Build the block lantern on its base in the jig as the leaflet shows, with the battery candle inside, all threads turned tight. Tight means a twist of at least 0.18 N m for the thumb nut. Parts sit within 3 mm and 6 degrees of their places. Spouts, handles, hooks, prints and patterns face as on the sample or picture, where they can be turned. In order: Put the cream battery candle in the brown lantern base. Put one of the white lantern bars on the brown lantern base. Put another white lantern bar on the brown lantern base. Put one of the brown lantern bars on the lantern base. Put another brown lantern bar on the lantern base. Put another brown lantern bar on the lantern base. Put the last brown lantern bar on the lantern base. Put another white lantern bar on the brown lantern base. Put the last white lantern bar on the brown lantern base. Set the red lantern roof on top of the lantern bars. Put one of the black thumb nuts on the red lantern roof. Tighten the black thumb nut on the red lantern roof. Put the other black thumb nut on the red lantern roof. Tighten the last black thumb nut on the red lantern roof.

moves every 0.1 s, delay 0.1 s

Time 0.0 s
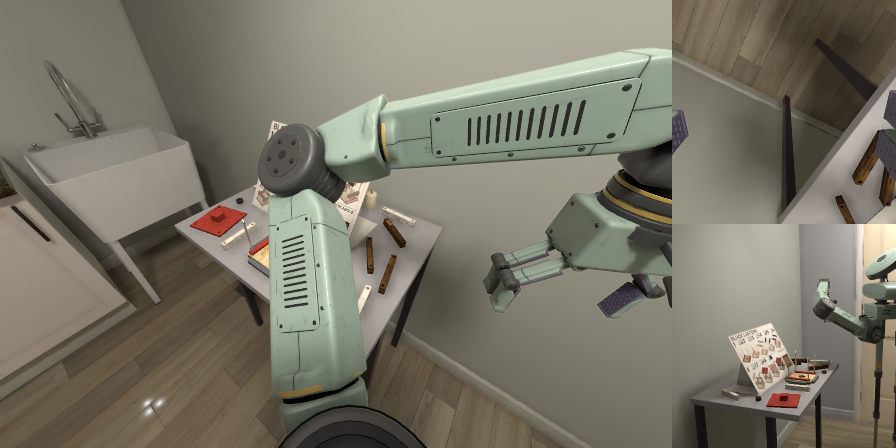C540 R568569291500600500401500516120e490539323 E509539

hold
R500497500
R500491500e500491500
R500484500e500483500
R500483500e500481501
R500488500e500487500
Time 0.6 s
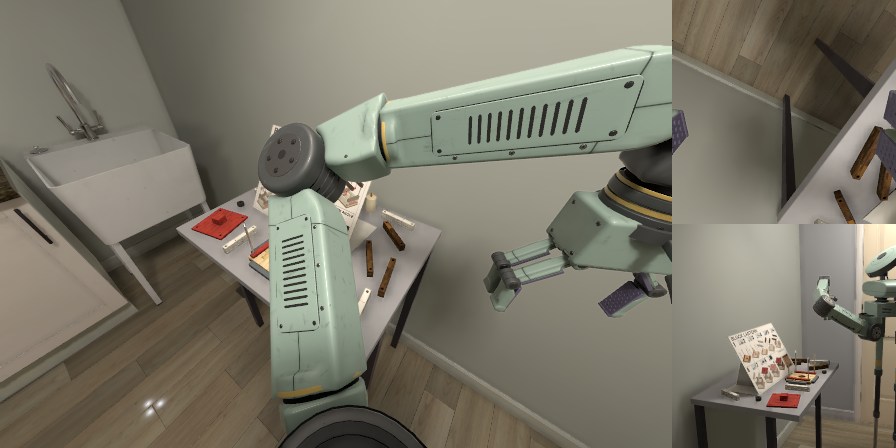C540 R568568291500600500401500516120e490540323 E509539

hold
hold
hold
hold
hold
B507498508
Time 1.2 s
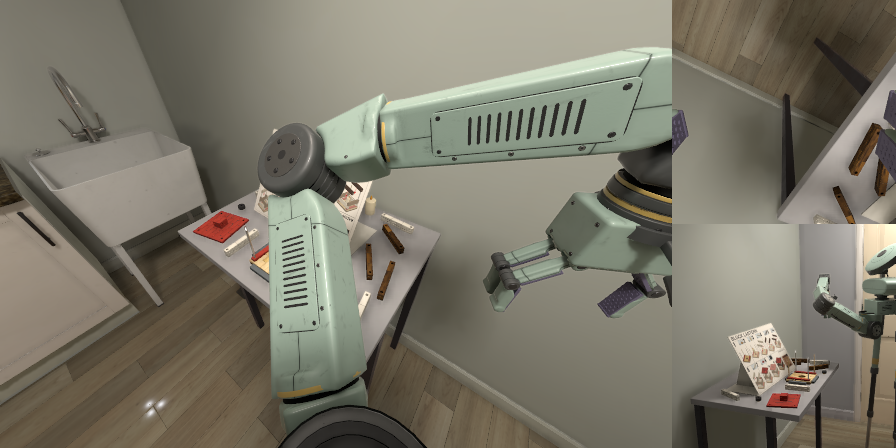C540 R568568291500600500401500516120e490539323 E509539

B521495524
B536493541
B542492547
B537492541
B522495524
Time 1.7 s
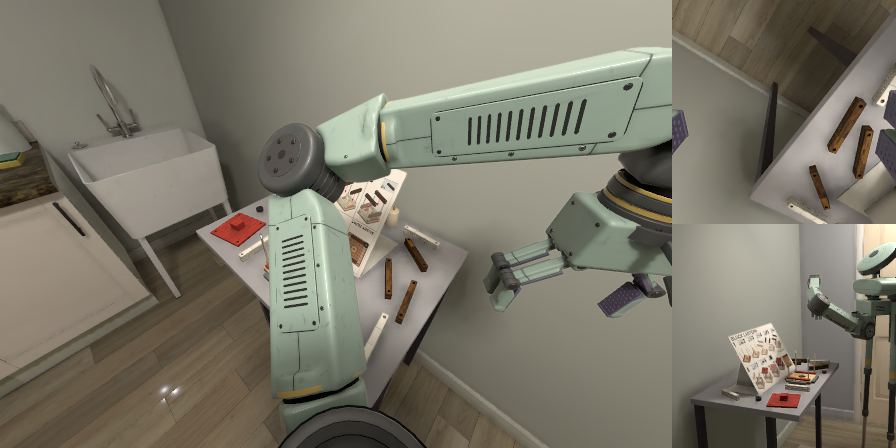C540 R568568291500600500401500516120e491538321 E509539

hold
hold
hold
hold
hold
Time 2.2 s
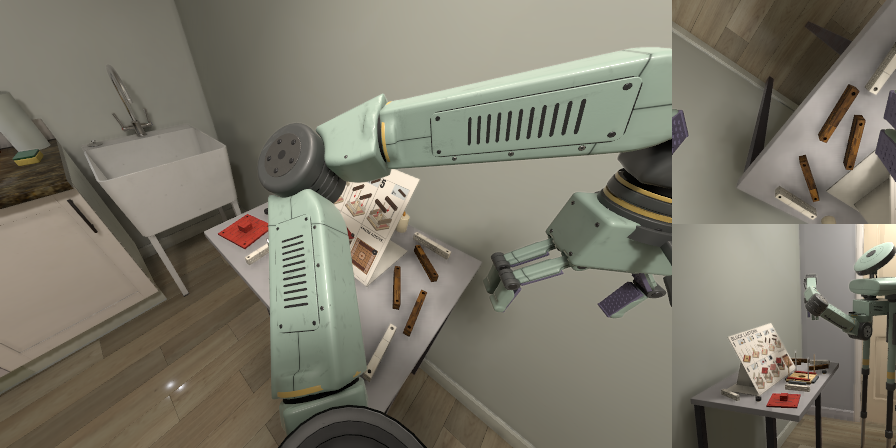C540 R568568291500600500401500516120e490539323 E509539

hold
R500499501500500500460
R500498506500500500460
R500496513500499500460
R499500527500498500460
R499505541500498500460
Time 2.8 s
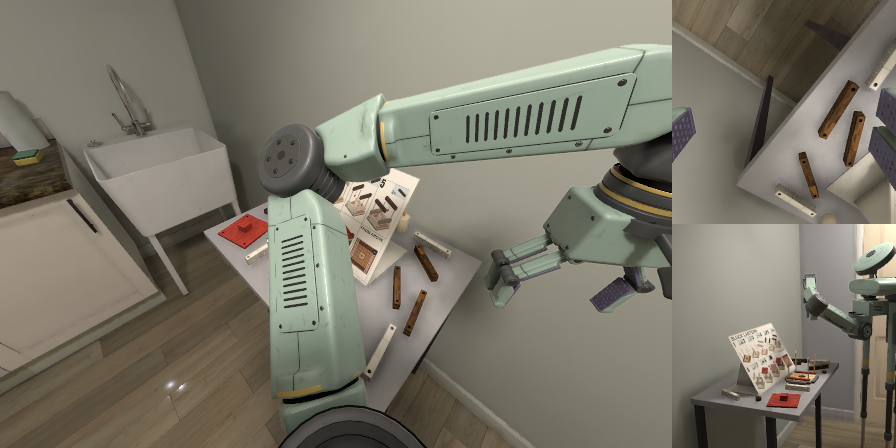C540 R568567293500600500401500515109e490539323 E509539

R499511553501497500460
R499514559501496500460
R499515561501496500468e486505499
R498516561502496500500e487498496
R498515561503496500500e493502499
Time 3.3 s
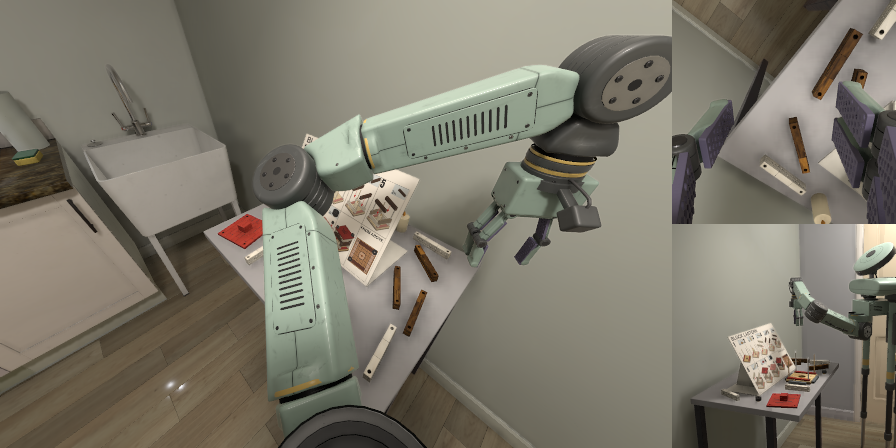C540 R568573319500600500400500510064e485546326 E509539

R499517561502496500500
R499518561502495500500
R499518562502495500500
R498519561502494500500
R497519559503494501500
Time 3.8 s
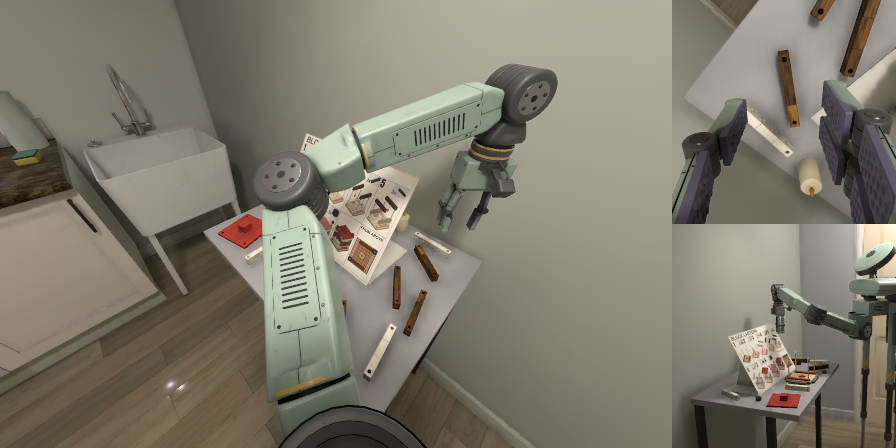C540 R567581351499600502400499502051e485550328 E509539

R494521560503494501500
R492520559503496500500
R488520558502501499500
R484520555502507499500
R482520549502513499500
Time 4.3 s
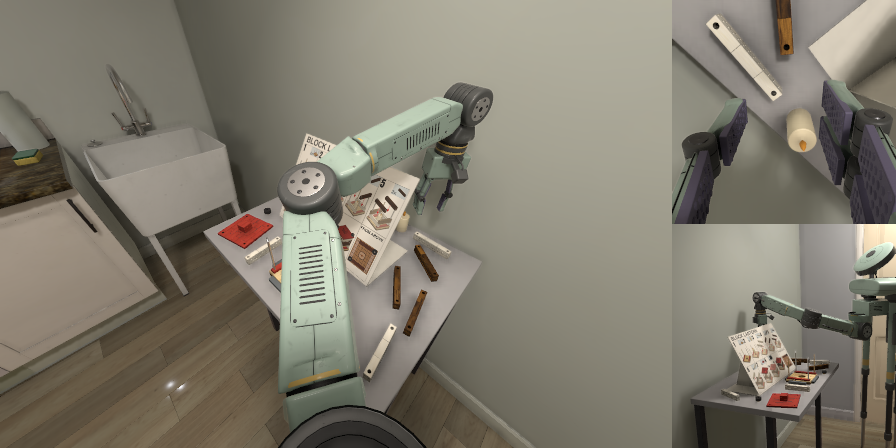C540 R563592381498600504400498495051e492556331 E509539

R482519541502516499500
R487517527501512499500
R493513515501507499500
R498507507
hold
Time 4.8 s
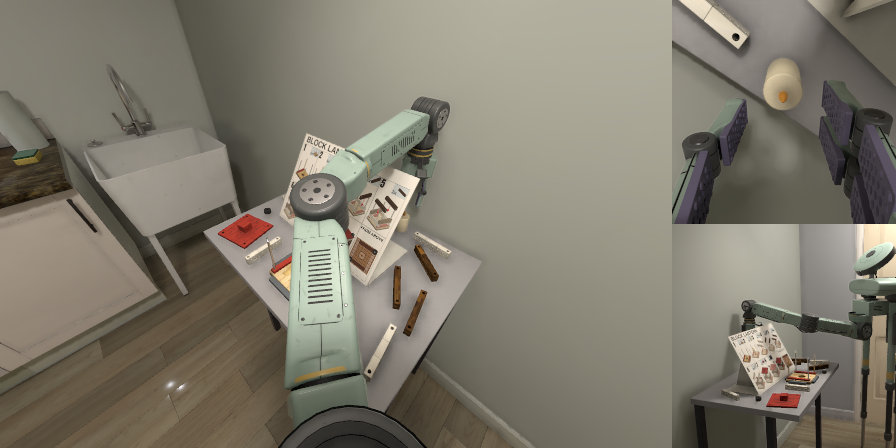C540 R555601399501600504401500515051e494562333 E509539

hold
hold
hold
hold
Re499488497
Re499478494
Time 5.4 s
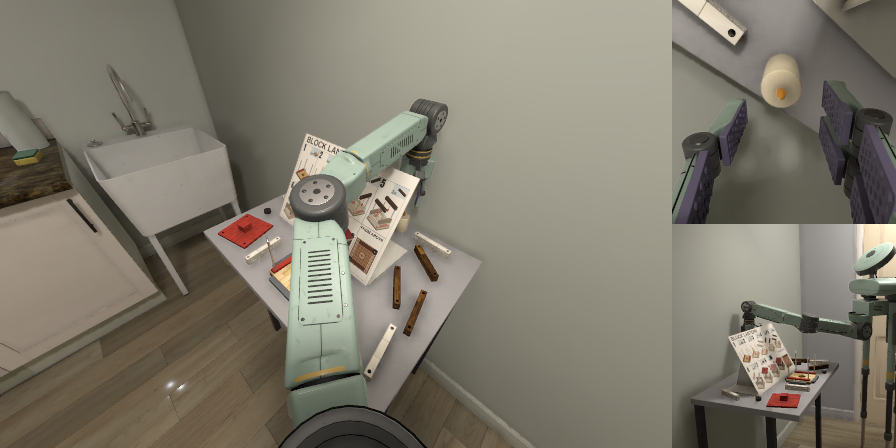C540 R555602399501600505401500516051e494561332 E509539

Re500473492
Re502474492
R500500500e504473491
Re507475491
Re508476490
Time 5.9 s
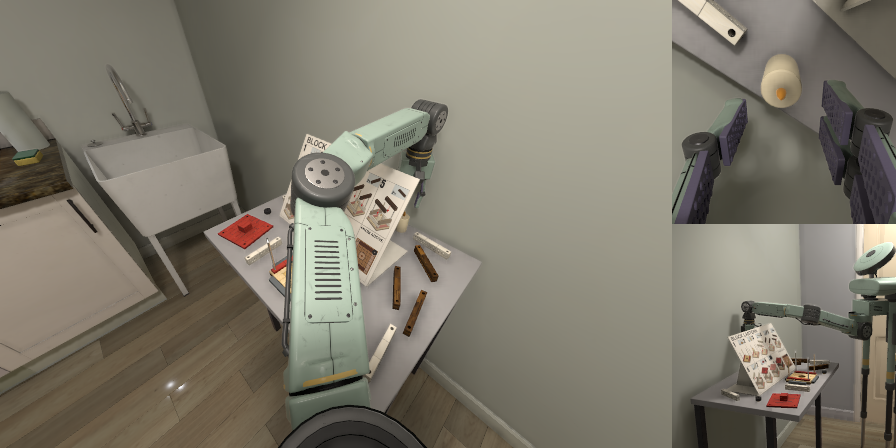C540 R555602399501600505401500516051e495550329 E509539

Re509477489
Re511478490
Re511482491
hold
hold
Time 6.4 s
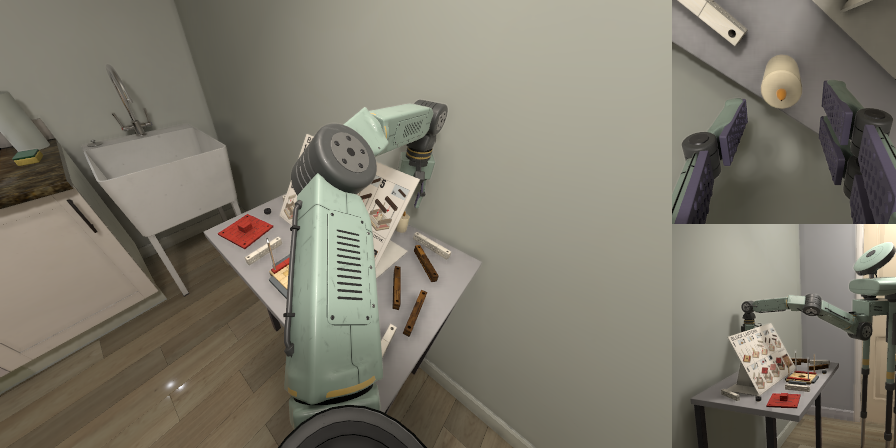C540 R555602399501600505401500516051e500539324 E509539

hold
R500505500
R501510500
R501518501e494512506
R501523501e491517508
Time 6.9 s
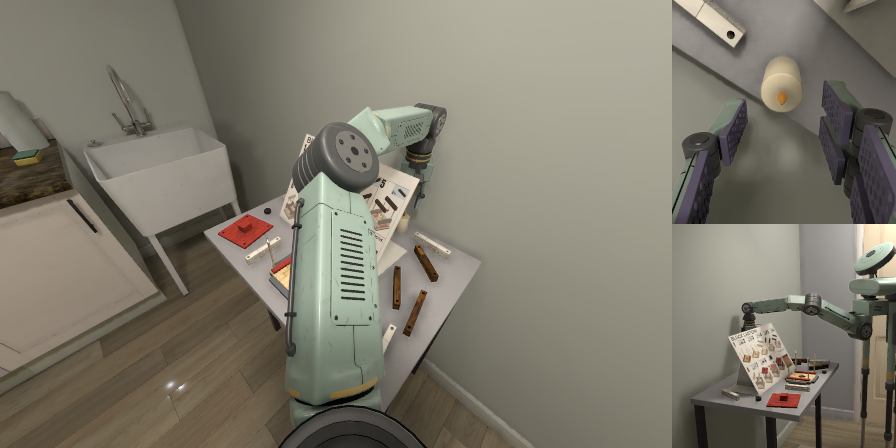C540 R556605399501600505401500516051e500539324 E509539

R501525501e491519508
R501522501e492518507
R501518501e494516506
R500513501e495512504
R500508500
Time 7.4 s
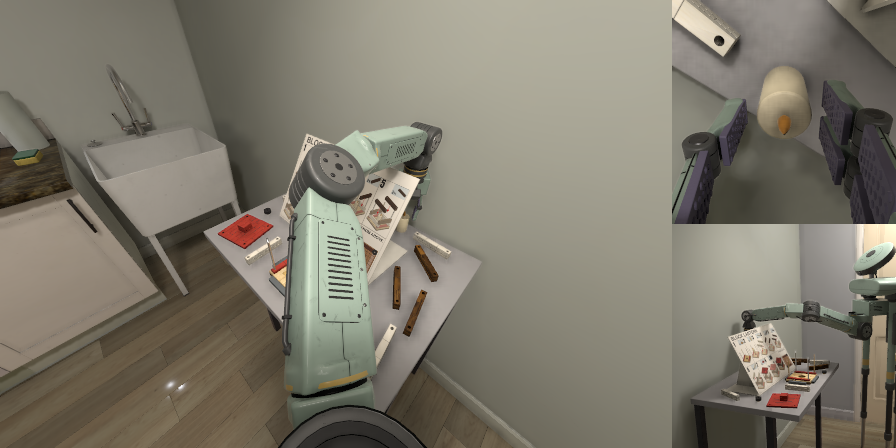C540 R556616400501600505401500516051e497547328 E509539

hold
R500500500
hold
R500500500500501500481
hold
hold
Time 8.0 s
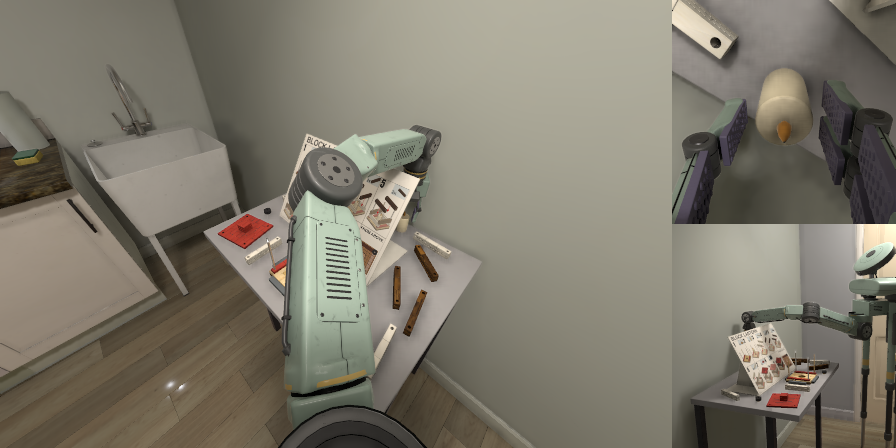C540 R556617400501600505401500516046e496549329 E509539

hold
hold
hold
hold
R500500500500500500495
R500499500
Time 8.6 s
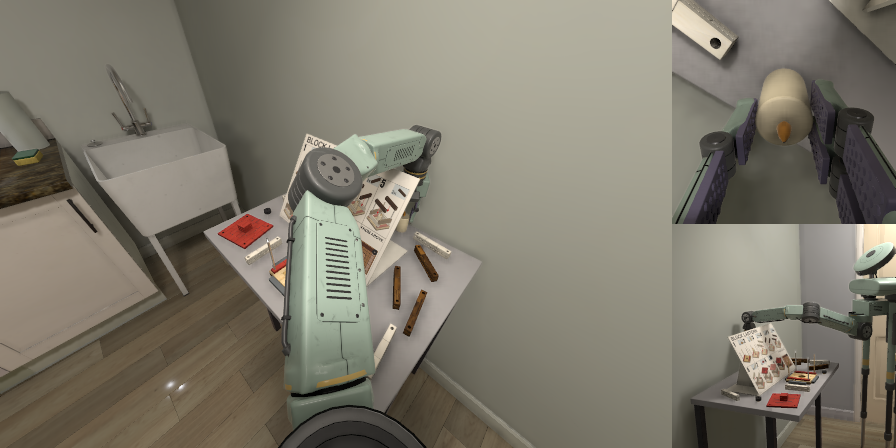C540 R556617400501600505401500516035e496549329 E509539

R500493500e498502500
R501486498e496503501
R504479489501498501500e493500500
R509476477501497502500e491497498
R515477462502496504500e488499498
